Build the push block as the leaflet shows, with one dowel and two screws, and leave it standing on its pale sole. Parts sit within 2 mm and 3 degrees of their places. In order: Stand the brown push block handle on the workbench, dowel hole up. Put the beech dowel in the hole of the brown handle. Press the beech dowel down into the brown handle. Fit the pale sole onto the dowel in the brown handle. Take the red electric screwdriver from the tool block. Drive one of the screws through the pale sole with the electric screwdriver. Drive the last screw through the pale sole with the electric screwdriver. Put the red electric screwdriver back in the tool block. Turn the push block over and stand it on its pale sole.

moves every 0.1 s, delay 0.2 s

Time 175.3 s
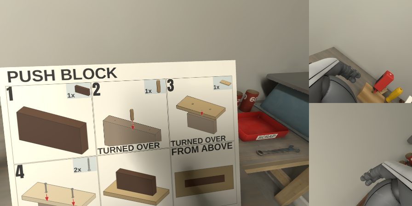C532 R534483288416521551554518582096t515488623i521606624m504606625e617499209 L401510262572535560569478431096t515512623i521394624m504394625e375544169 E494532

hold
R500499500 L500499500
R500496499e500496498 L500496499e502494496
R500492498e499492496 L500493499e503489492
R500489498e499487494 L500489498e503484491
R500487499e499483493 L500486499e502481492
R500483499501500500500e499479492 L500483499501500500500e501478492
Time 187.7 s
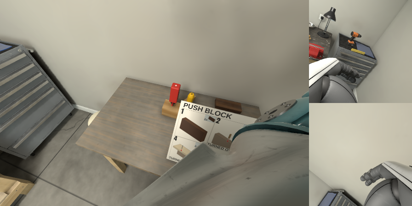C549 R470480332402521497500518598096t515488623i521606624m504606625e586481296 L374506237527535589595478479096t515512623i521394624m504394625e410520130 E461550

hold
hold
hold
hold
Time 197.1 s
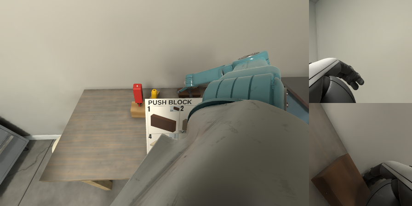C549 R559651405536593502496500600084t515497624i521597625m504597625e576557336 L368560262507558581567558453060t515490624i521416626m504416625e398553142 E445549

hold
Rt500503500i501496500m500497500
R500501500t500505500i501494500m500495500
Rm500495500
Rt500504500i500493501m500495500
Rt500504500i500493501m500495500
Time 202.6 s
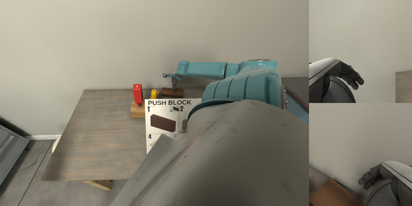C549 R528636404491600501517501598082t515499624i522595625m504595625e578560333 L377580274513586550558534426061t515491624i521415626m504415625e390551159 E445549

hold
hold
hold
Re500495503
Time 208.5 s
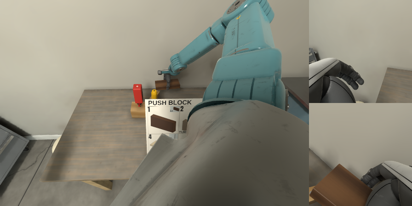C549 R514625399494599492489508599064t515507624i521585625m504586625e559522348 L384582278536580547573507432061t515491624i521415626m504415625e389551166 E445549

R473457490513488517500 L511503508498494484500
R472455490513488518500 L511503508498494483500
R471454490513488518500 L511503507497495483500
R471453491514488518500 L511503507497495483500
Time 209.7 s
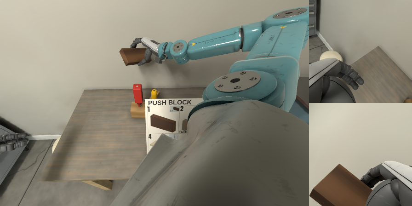C549 R475573388431570521459440569064t515507624i521585625m504585625e579530337 L399584287571546552570447452061t515491624i521415626m504415625e388556178 E445549

R454522476506500493500 L513504507497495483500
R457524474505500490500 L512504507498495483500
R461523468504498486500 L512504507498494483500
R465519461504494483500 L513503507497494483500
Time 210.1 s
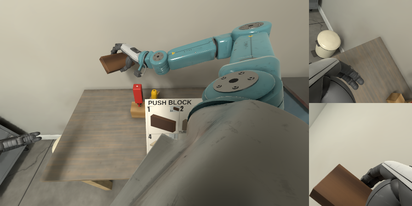C549 R452576377431567527455431557064t515506624i521585625m504585625e566540346 L405585291577528557556427460061t515491624i521415626m504415625e389560181 E445549

R473512456503490480500 L513503507497495483500
R481505454502487478500 L513504507497495483500
R489499453501485477500 L513504507498495483500
R494496454500484477500 L513504507498494483500
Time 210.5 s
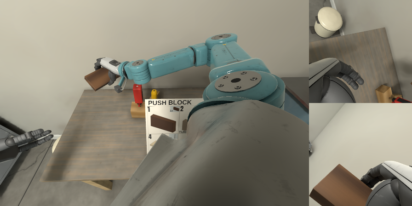C549 R438585362447580527436441550064t515506624i521585625m504585625e550549352 L410586294577511563539414468061t515491624i521415626m504415625e391564183 E445549

R497494455499484478500 L513504507497494483500
R498493455499484478500 L513503507497495484500
R498494456499484478500 L512503506498496485500
R497495458499485480500 L510503505498496487500
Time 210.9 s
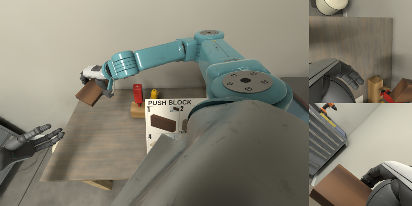C549 R435584342471594518412466532064t515506624i521585625m504585625e539546354 L416587298572495569518405474061t515491624i521415626m504415625e393569185 E445549

R498496467499488484500 L508502504498496490500
R499496477499492489500t503535494m501488498 L506501502499498494500
R500497488499496494500 L503501501500499497500
hold
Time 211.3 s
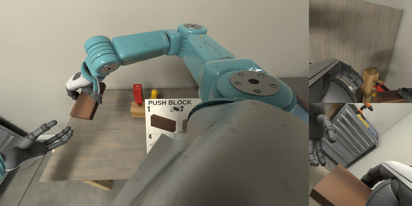C549 R435583325495599513401494513064t515506624i521585625m504585625e524542355 L420588300566484573501403477061t515491624i521415626m504415625e395572186 E445549

L500500500
hold
hold
hold
hold
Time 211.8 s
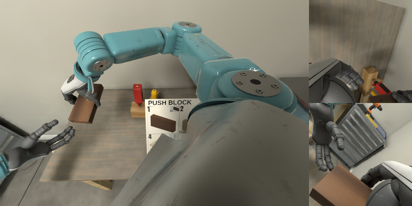C549 R435582322500599512400499509064t515506624i521585625m504585625e521541355 L420588300565482574499403477061t515491624i521415626m504415625e395573186 E445549

L500500498
hold
L500500498
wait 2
L506498507t500499500i500501500m500501500e498496508
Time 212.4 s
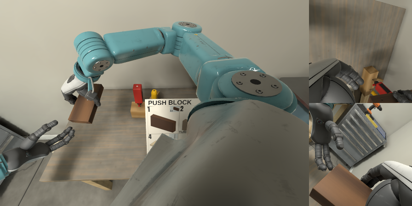C549 R435582322500599512400499509064t515506624i521585625m504585625e521541355 L420588300565482574499403477061t515491624i521415626m504415625e395573186 E445549

L513496515500501500500i500501500m500501500
L517495519t501486499i500508500m500504500
L517496519t500498500i500502500m500502500
L515496517t500491500i500506500m500504500
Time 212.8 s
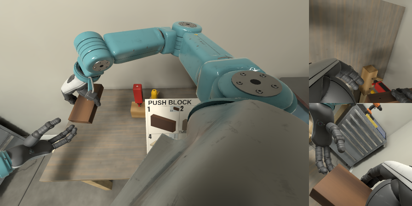C549 R435582322500599512400499509064t515506624i521585625m504585625e521541355 L423587302565482574499403477061t515491624i521416626m504415625e395572189 E445549

L513496515t499503500i500499500
L508498509m500502500
Li500499500
L500500500t500502500
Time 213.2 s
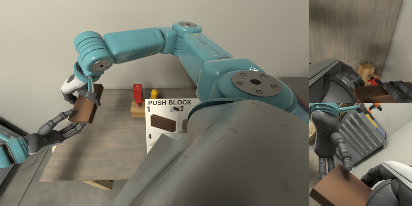C549 R435582322500599512400499509064t515506624i521585625m504585625e521541355 L429585309566482573498403477049t516484624i521421626m504418625e396571196 E445549

hold
hold
Lt500495500i500505500m500505500
hold
Lt500495500i500505500m500505500
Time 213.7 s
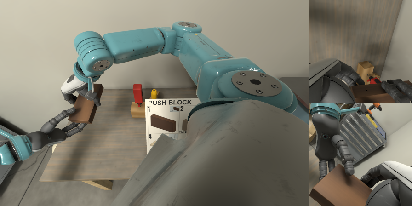C549 R435582322500599512400499509064t515506624i521585625m504585625e521541355 L430585311565482573499403477052t515486624i521420626m504420625e396571197 E445549

Lt500496500i500506500m500505500
Lt500496500i500506500m500505500
Lt500496500i500506500m500505500
Lt500496500i500506500m500505500
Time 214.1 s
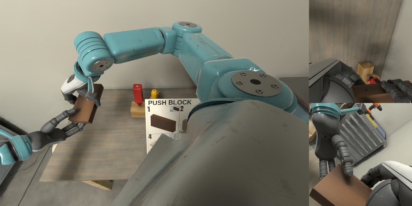C549 R435582322500599512400499509064t515506624i521585625m504585625e521541355 L430585311565482573499403477041t515481624i521426626m504425625e396571197 E445549

Lt500496500i500506500m500505500
Lt500496500i500506500m500505500
Lt500496500i500506500m500505500
Lt500496500i500501500m500505500
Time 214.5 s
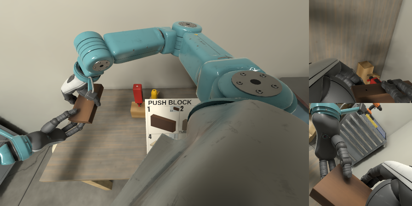C549 R435582322500599512400499509064t515506624i521585625m504585625e521541355 L430585311565482573499403477030t515477624i521433626m504432625e396571197 E445549

Lt499500500m500505500
Lt500499500i500502499m499500500
Lt501485496i499513496m500504498
Lt503470490i499521493m500508496
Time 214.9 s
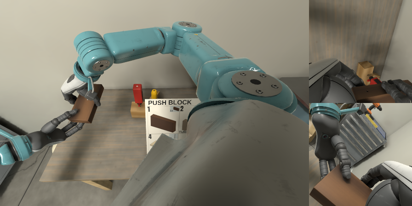C549 R435582322500599512400499509064t515506624i521585625m504585625e521541355 L430585311565482573499403477024t515475625i521435626m504436626e396571197 E445549

Lt504461483i499526489m501513494
R500500500 Lt504463484i499526489
Li500527488
Lt505463484
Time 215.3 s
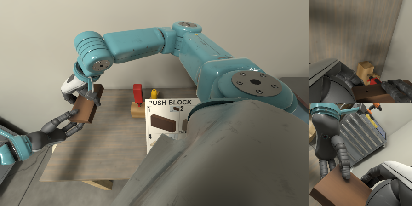C549 R435582322500599512400499509064t516506624i521585625m504585625e521541355 L430585311565482573499403477020t515472624i520437626m504437625e396571197 E445549

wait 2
R500500500t501527497i500483498m500491499
Rt500509500i500494500m500497500
Rt500499500i500501500m500501500
Rt500499500m500501500
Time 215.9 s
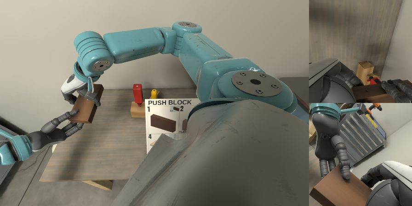C549 R435582322500599512400499509064t516506624i521585625m505585625e521541355 L430585311565482573499403477020t515472624i519437625m504437625e396571197 E445549

Rt500499500i500502500m500502500
Rt500499500i500502500m500502500
Rt500495500i500506500m500505500
Rt500490500i500510500m500511500
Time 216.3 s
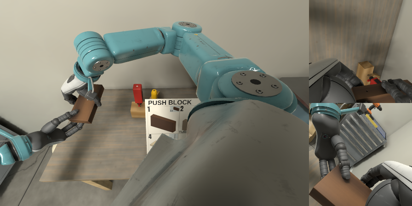C549 R435582322500599512400499509068t516504624i521587625m504587625e521541355 L430585311565482573499403478020t515472624i519437625m504437625e396571197 E445549

Rt500490500i500511500m500512500
Rt500494500m500508500
hold
hold
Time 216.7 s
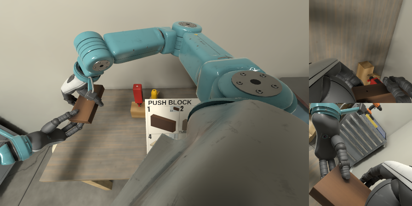C549 R435582322500599512400499509087t516495624i522596625m504597625e521541355 L430585311565482573499403478020t515472624i519437625m504437625e396571197 E445549

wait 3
Rt500501500
hold
hold
R500488499e498491500 L496503498502501503500
R501477499e498486500 L493507497504502507500t503463484
R507471505500501500500e507485501 L488511495505504511500
R515474515499503501500 L486514494506505515500
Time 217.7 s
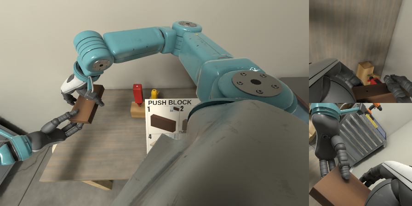C549 R435580322500599512400499509091t516494624i522600625m504600625e520540355 L430586310566483573500403477020t515472624i519437625m504437625e396571197 E445549

R524488528499504501500 L484516493508505517500
R530504538499505501500 L484517493508506518500
R532513542499506501500 L483518493508506518500
R533515542498506502500 L483517492508506518500
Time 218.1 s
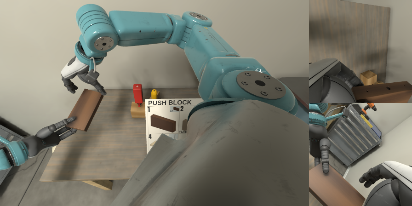C549 R441571328499599511401498513091t516494624i522600625m504600625e529536355 L424592308574490567517407468020t515472624i519438625m504437625e396573194 E445549

R532515542497505503500 L483517492508506518500
R532515543497505503500 L484517492508506518500
R532516543496505503500 L484518492508506518500
R531518543496505503500 L483518492508505517500
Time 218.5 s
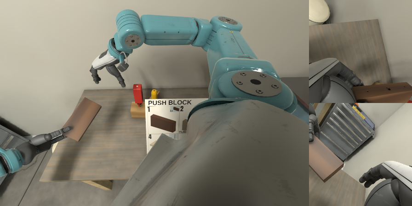C549 R455577346497600508402495521091t516494624i522600625m504600625e551538353 L417600304580504560537419455020t514472624i519438625m504437625e397575192 E445549

R531521541497504503500 L484517493509505517500
R530524539498503502500 L484517493509506518500
R530527537499502501500 L484517492508506518500
R529530536 L484517492508506518500e502504495
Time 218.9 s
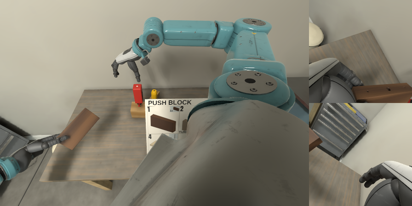C549 R468584363493600503404492527091t516494624i522600625m504600625e566537346 L410608301582518554552437443020t514472624i519438625m504437625e398578189 E445549

R528534533501500498500 L484517492508506518500
R527536530502499497500 L484517492508506518500
R526537529502499497500 L485517492508506518500
R526536530502501498500 L486517492508506518500
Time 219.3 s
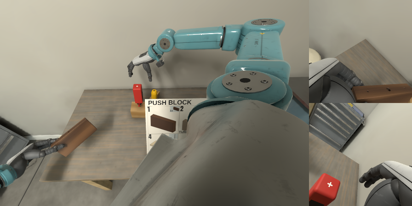C549 R480597378493600503405492529091t516494624i522600625m504600625e571536343 L403616297580534550560459431020t514472624i519438625m504437625e400580187 E445549

R526535532502504499500 L485517491508506518500
R527533534502507500500 L485518492508506517500
R527530535501511501500 L488522493507505515500
R525527535500513501500 L492525495505503511500
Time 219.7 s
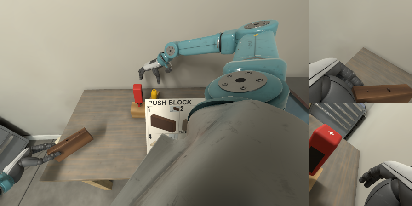C549 R491612391496600505405494531091t516494624i522600625m504600625e570538344 L397624294573548548561484423020t514472624i519438625m504437625e403585186 E445549

R521521529500511501500 L495523497502502506500
R514514520500508501500 L498517500501501502500
R508507511 L500509500
L501503500
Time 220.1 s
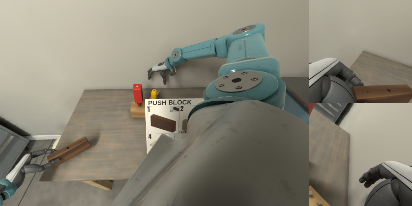C549 R502623405495600506411493545091t516494624i522600625m504600625e566541346 L393634291567557548559500419020t514472624i519438625m504437625e407589188 E445549

R500500500
hold
hold
hold
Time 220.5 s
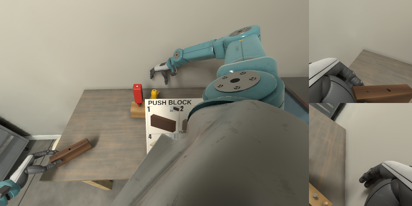C549 R504625408495600506413492548091t516494624i522600625m504600625e565542347 L393636292567557548558500419020t514472624i519438625m504437625e409590189 E445549

hold
Rt500499500i499501500m500494500
Rt500497500i497503500m500472493
Rt500496499i495505499m501450472
Rt500495499i495504499m501452457
Rm503472461
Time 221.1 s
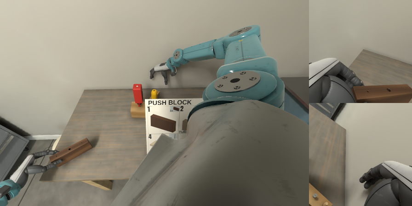C549 R504625408495600506413492548089t516492624i521601625m504591625e565542347 L393636292567557548558500419020t514472624i519438625m504437625e409590189 E445549

Rm502491477
Rm500497492
Rm500499494 Lt505463483m500512495
hold
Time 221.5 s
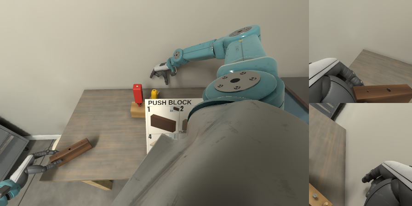C549 R504625408495600506413492548071t516488623i516605624m506544580e565542347 L393636292567557548558500419020t514472624i519438625m504437625e409590189 E445549

hold
hold
hold
hold
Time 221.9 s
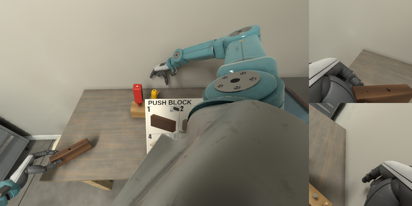C549 R504625408495600506413492548071t516488623i516605624m506543574e565542347 L393636292567557548558500419020t514472624i519438625m504437625e409590189 E445549

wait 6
R500505499t499507501i499493501 L500505500501499497500
R499511498t499512501i499488501 L499510500502498495500
R499515497t500515500i500484497 L500513501502498494500
R498516497t500513496i500487493 L500512501502499495500
R499514497t500512489i500487485 L501511501
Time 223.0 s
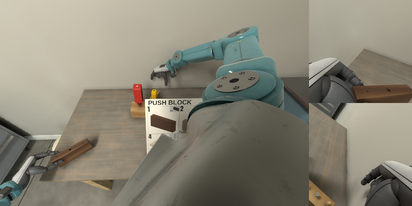C549 R503628407495600506413492548058t515496624i515596625m506543574e564543347 L392639292568553550560499420020t514472624i519438625m504437625e410591191 E445549

R499510498t501513484i501489486 L500509500501500498500
R500506499t501510486i501490490 L500505500
Rt501511492i501490496
Rt501511497i501491499
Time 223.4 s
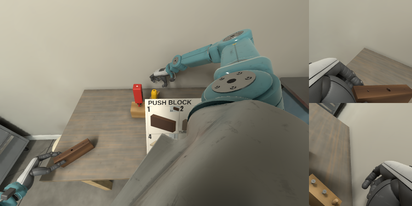C549 R503633406495600506413492548032t516513612i516578610m506543574e562546348 L392642292571549552560498420020t515472624i519438625m504437625e412593195 E445549

Rt501511499i501495500
Rt501508499i501495500
Rt499496499i500498499m500500499
Rt499495500i500498499m500500497
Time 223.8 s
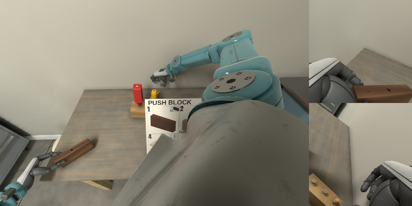C549 R503634406495600506413492548016t517525607i517569608m506543574e562546348 L393642292571549552560498420020t515472624i519438625m504437625e412593196 E445549

Rt499497500i500497499 L500500500500500500500
Rm500500497
Rm500500497 Lm500511496
Rt501501500i500498500
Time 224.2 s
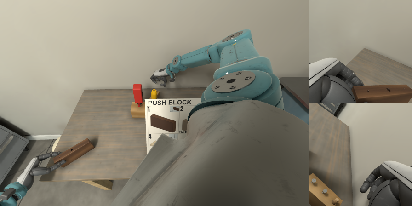C549 R503634406495600506413492548017t516523606i517566607m506543572e562546348 L393642292571549552560498420020t515472624i519438625m504437625e413593196 E445549

Rt501501500m500501498 Lt504465485
R499503500t501506498i501494498 L500501500t502482495i501513496m500505498
R499509499t501502500i500501501m500500505 L500502499t500501500i500499500m501500500
R499513498t500503500i500499500 L500503499499500500500m501499500
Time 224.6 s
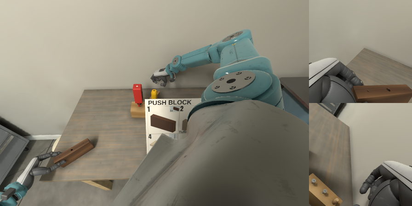C549 R503634406495600506413492548014t517525606i518563607m506544569e562546348 L393642292570549552560498420020t515472624i519438625m503437625e413593196 E445549

R498514498t500501501i499504502m500500502 Lt500501500i499498500m500498500
R498514498m500500502 L500500500t500501500i499498500m500498500
R499513498 Lt500502500i500497500m500497500
R499510498i500501500m500500502 Lt500506500i501493500m500493500
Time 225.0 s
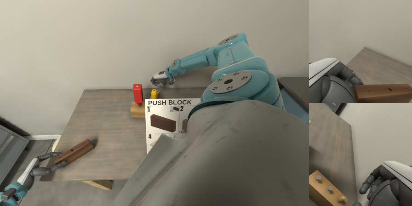C549 R502639406495600506413492548010t517528606i518564608m506543572e561548348 L393643292570549551560497420025t515475624i519435626m504435625e413593196 E445549

Lt500504500m500494500
Lt500502500i501495500
Li501498500
Lt500499500
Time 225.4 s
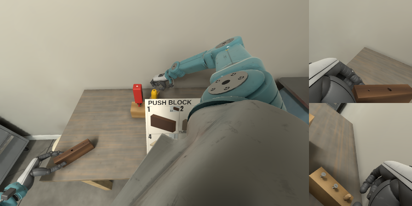C549 R502642405495600506413492548011t517529606i518565608m506543574e559551348 L393643292570549551560497420035t515479624i520429626m504429625e413593195 E445549

R500501499
R497505495
R495509491
R495511492e501509497
R498509496e501510497
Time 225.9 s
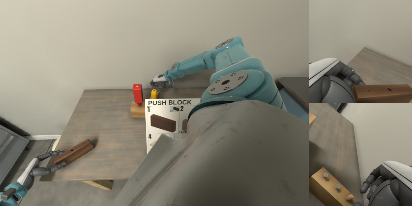C549 R501643404495600506413492548011t517529606i518565608m506543574e559551348 L393643292570549551560497420036t515478624i521428626m504428625e412593195 E445549

R500506498e500506499
Re499501500
hold
hold
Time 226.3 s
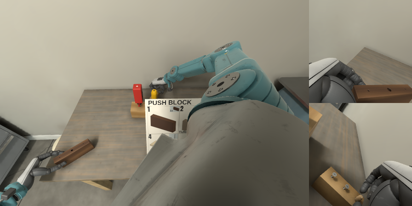C549 R501646402495600506413492548011t517529606i518565608m506543574e559554347 L393643292570549551560497420035t515478624i521428626m504428625e412593195 E445549

Ri500499500
Rt500505500i500495500
hold
Ri501495500
Ri501494500
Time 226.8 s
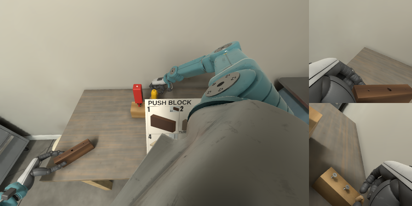C549 R500647402495600506413492548010t517529606i518564608m506543574e559554347 L393643292570549551560497420035t515478624i521428626m504428625e413593196 E445549

hold
Rt500501500i500494500
Rt500502500i500494500
Rt501503500i501495499
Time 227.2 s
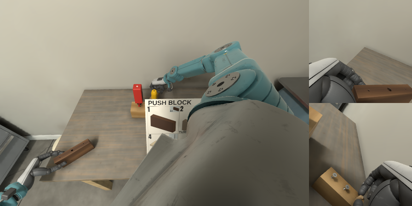C549 R500647402495600506413492548002t517534606i519557608m506543574e559554347 L393643292570549551560497420035t515478624i521428626m504428625e413593196 E445549

Rt500499500i500499499
Rt501501498i501498497m500500499
Rt501504497i501496497m500500497
Rt501506497i501495497
